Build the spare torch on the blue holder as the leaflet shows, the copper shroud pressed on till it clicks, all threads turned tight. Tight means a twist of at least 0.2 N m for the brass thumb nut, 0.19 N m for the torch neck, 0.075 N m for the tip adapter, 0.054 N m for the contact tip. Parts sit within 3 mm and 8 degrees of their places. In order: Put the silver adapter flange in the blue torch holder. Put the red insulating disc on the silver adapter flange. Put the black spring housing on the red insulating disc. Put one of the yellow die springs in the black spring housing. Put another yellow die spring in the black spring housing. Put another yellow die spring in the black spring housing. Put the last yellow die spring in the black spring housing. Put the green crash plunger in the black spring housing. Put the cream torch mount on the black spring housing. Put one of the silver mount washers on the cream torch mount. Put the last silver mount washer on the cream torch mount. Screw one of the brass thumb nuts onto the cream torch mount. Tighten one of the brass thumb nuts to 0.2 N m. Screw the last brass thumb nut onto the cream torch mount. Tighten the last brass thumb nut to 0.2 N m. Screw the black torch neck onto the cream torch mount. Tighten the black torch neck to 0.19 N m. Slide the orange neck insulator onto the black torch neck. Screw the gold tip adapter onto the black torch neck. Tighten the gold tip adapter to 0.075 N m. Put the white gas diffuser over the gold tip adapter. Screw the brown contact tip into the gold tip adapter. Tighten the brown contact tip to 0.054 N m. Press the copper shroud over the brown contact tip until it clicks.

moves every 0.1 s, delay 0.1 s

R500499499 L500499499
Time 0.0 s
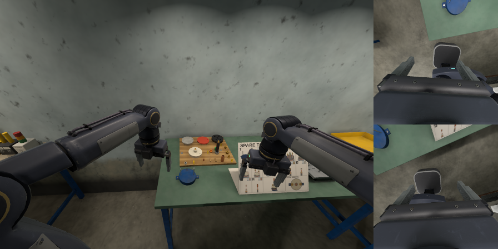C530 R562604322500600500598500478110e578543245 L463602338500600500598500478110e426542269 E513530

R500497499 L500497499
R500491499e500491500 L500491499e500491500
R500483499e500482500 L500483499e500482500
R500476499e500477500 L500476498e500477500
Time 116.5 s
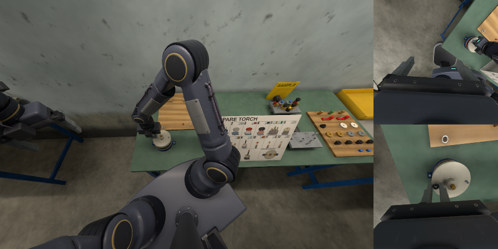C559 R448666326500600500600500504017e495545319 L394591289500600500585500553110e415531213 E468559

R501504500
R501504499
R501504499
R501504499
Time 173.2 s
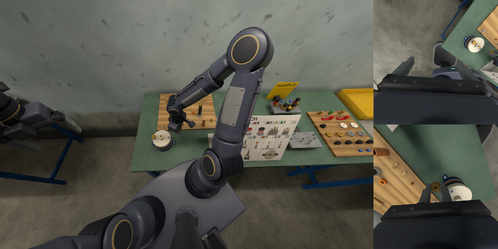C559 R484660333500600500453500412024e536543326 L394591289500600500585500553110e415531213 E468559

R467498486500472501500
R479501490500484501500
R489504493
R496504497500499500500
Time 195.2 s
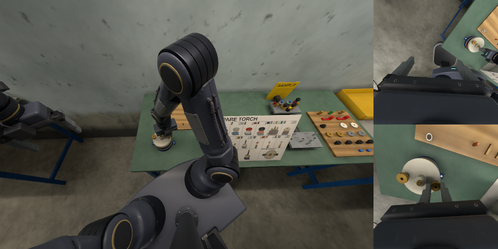C559 R469664327500600500592500539024e496536301 L394591289500600500585500553110e415531213 E468559

R501500499500527500500
R501500499500510500500
hold
hold
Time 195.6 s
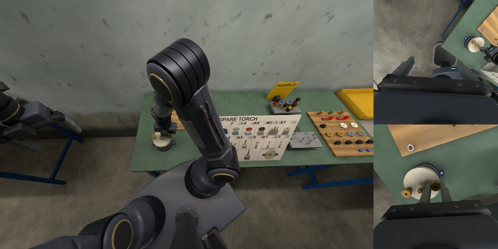C559 R469664327500600500599500486024e492536297 L394591289500600500585500553110e415531213 E468559

R501500499500516500500
R501500499500535500500
R501500499500548500500
R501500499500552500500e481506479
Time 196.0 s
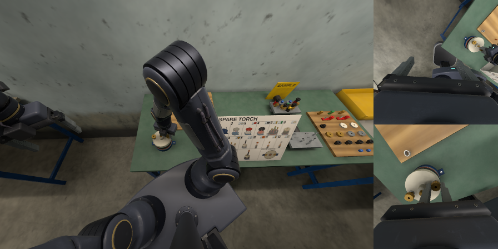C559 R469664327500600500595500470024e490537295 L394591289500600500585500553110e415531213 E468559

R501500499500556500500
R501500499500556500500
R501500499500556500500
R501500499500556499500
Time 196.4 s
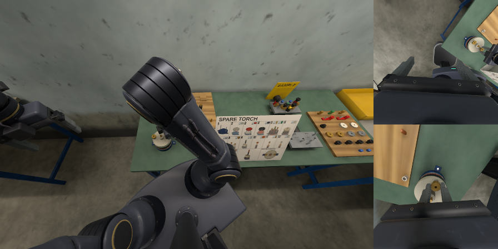C559 R469664327500600500538500407024e483539286 L394590289500600500585500553110e415531213 E468559

R501500499500557499500
R501500499500555500500
R501499499500552500500
R502500499500546500500
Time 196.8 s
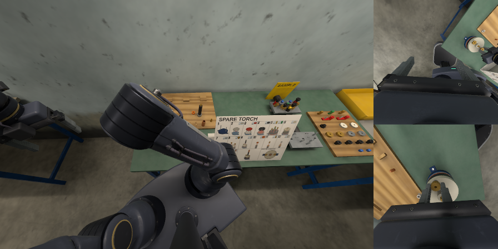C559 R469664327500600500458500409025e474544278 L394590289500600500585500553110e415531213 E468559

R501500499500528500500
hold
hold
hold
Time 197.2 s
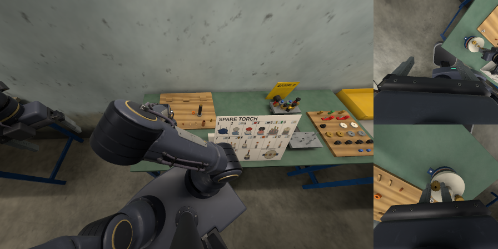C559 R469664327500600500425500434024e470548273 L394590289500600500585500553110e415531213 E468559

R501500499500501500510
hold
hold
hold
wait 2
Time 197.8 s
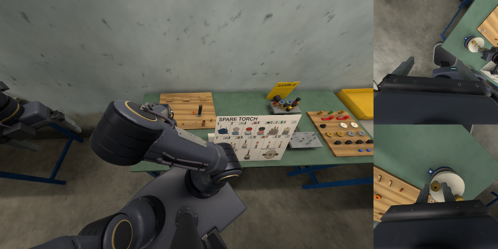C559 R469664327500600500424500435033e470548273 L394590289500600500585500553110e415531213 E468559

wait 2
R502492501500498500500
R505485504500495500500
R515484515500484500500
R525487525500473500500
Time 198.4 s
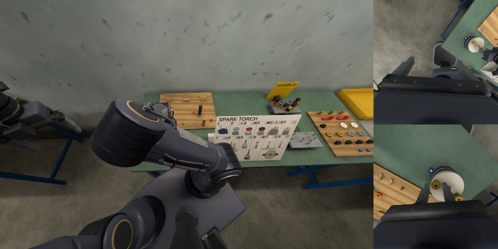C559 R470661328500600500426500433033e472547273 L394590289500600500585500553110e415531213 E468559

R532490532500463500500
R534492534500455500500
R533494532500452500500
R531494530500452500500
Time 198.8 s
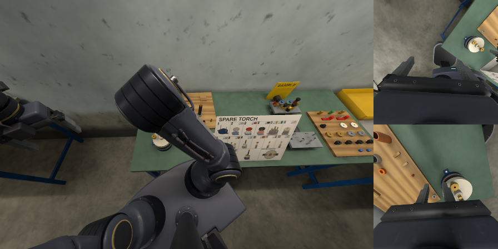C559 R481656340500600500468500405033e483540288 L394590289500600500585500553110e415531213 E468559

R529494529500452500500
R527495528501453500500
R528495528501452500500
R528494528500452500500
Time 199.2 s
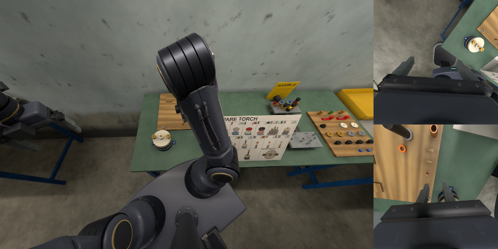C559 R493654352500600500537500407033e498536302 L394590289500600500585500553110e415531213 E468559

R528494529500453500500
R530494531500453500500
R532494532500455500500e526505522
R533494533500458500500
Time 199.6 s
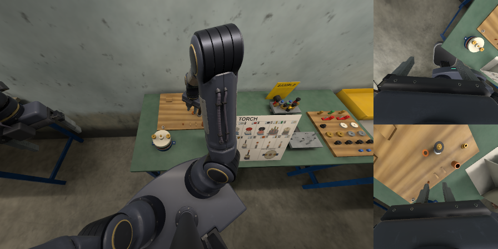C559 R505652365500600500588500453033e512536313 L394590289500600500585500553110e415531213 E468559

R528496527500467500500
R523498522501477500500
R514501514501488500500
R507503507
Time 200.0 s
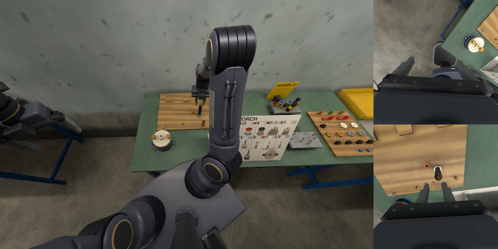C559 R517651377500600500600500501033e520539320 L394591289500600500585500553110e415531213 E468559

R503503502
hold
hold
hold
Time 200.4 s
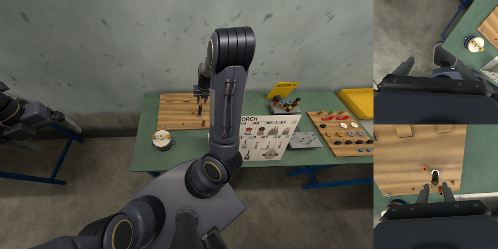C559 R519652380500600500600500504033e521540322 L394590289500600500585500553110e415531213 E468559

hold
hold
hold
R499499499
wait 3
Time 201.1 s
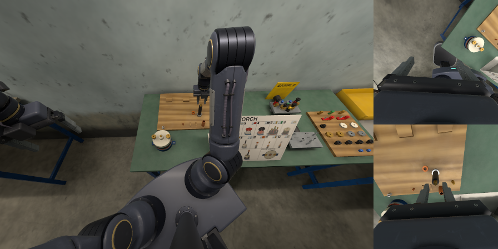C559 R519652380500600500600500504033e521540322 L394590289500600500585500553110e415531213 E468559

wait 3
R500507499
R500516499
R500521499
R500520500
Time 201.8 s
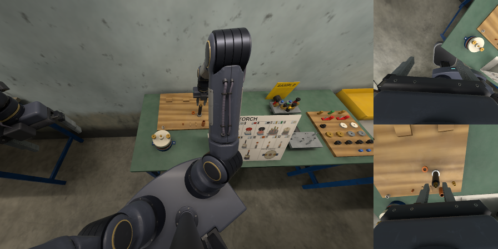C559 R518655380500600500600500504033e520541324 L394590289500600500585500553110e415531213 E468559

R500519500
R500517499
R501513498
R501509499
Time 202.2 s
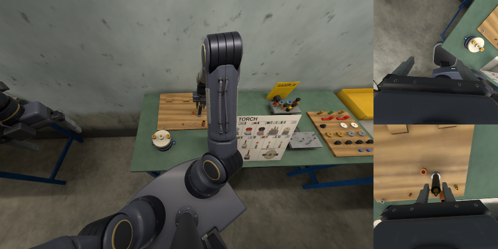C559 R518665380500600500600500504033e518545329 L394590289500600500585500553110e415531213 E468559

hold
hold
R500499499
R500499499500500500477
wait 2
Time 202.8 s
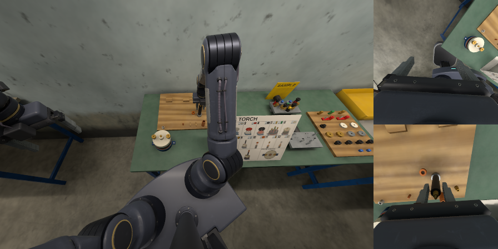C559 R518666380500600500600500504033e518546330 L394590289500600500585500553110e415531213 E468559

hold
hold
hold
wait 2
R499489498500493500500
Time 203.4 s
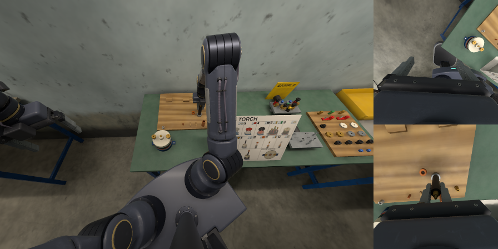C559 R518666380500600500600500504022e518546330 L394590289500600500585500553110e415531213 E468559

R497478496500483500500
R489471489500469500500
R481469483500457500500
R477474479500451500500
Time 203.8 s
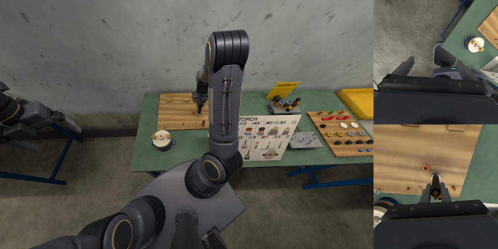C559 R518661379500600500598500521022e521542325 L394590288500600500585500553110e415531213 E468559

R476481478500449500500
R477487479500449500500
R477490479500448500500
R478491479500449500500
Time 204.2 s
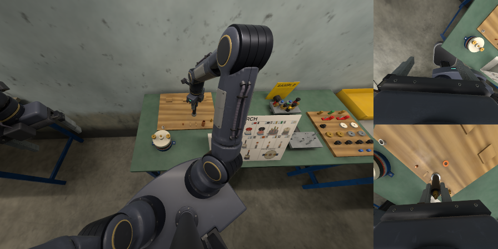C559 R507651369500600500552500586022e527537317 L394590289500600500585500553110e415531213 E468559

R478491480500449500500e504496492
R479491481500448500500
R480492481500449500500
R481492481500449500500
